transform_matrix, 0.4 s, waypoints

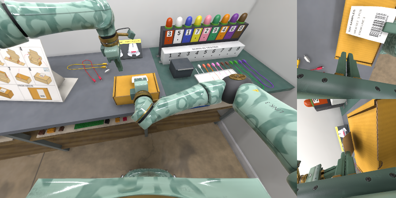R 523 41 131, 95 15 -26, -26 -4 -96, 0. L 590 138 157, 4 -6 -100, -99 -14 -3, 5. Base. Head 0 54. Camera 178 1 471, 58 0 -81, 0 -100 0
right matrix: 0.156 -0.259 0.953 0.523 -0.988 -0.044 0.150 0.041 0.003 -0.965 -0.263 0.131; gripper: 0.000
left matrix: 0.134 -0.990 0.044 0.590 -0.989 -0.137 -0.065 0.138 0.070 -0.035 -0.997 0.157; gripper: 0.005
base: 0.000 0.000 0.000
head: -0.001 0.950

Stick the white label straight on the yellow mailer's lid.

right matrix: 0.158 -0.260 0.953 0.514 -0.987 -0.043 0.152 0.038 0.002 -0.965 -0.264 0.098
left matrix: 0.137 -0.990 0.025 0.609 -0.991 -0.137 -0.005 0.073 0.009 -0.024 -1.000 0.128; gripper: 0.007
